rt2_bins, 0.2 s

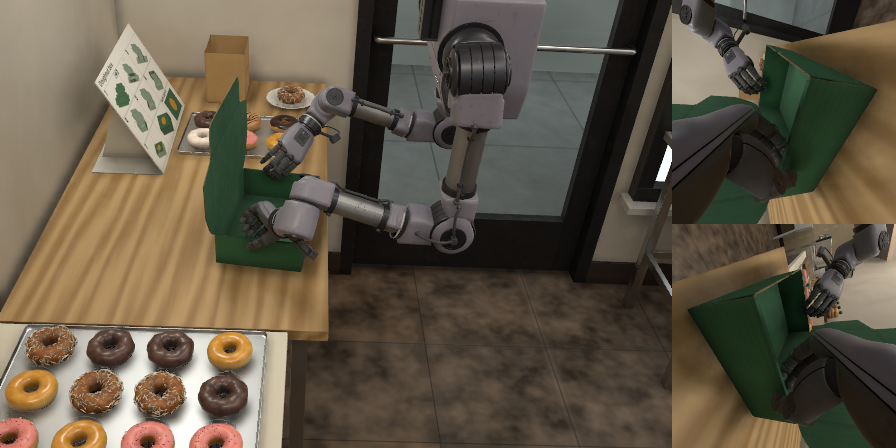R 428 -168 915, 67 -1 -74, 8 99 6, 14, tips 14 34 123, 22 62 125, 5 63 125, -12 65 121, -31 63 110. L 460 132 914, 66 -14 -74, 15 99 -6, 14, tips 16 -34 123, 22 -63 125, 5 -63 125, -12 -64 121, -32 -64 109. Base. Camera 343 1507 1922, -4 -82 -57, -100 1 5

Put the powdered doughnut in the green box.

0 124 126 158 135 143 125 197 128 125 128 129 131 128 128 130 128 127 130 129 128 131 128 124 131 159 126 144 131 198 128 131 128 128 127 128 128 127 128 128 126 128 128 125 128 128 128 128
